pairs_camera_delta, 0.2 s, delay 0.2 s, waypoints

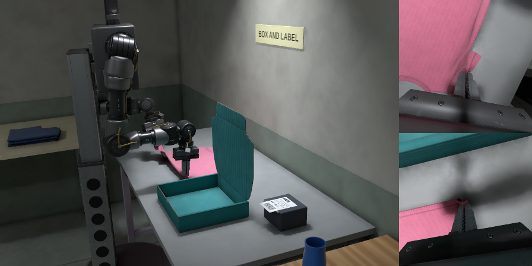R -63 183 1866, -1 96 28, -93 9 -34, 4. L -211 54 2107, 28 96 6, -84 27 -47, 5. Base. Camera 781, -4 -95 -30

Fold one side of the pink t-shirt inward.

R: position x=+16 y=-9 z=+3 rotation rx=-0.4 ry=-0.2 rz=+0.7 grip=-4 | L: position x=+42 y=-21 z=+17 rotation rx=-1.9 ry=+9.0 rz=+1.9 grip=+1 | base forward=+0 left=+0 turn_left=+0.0
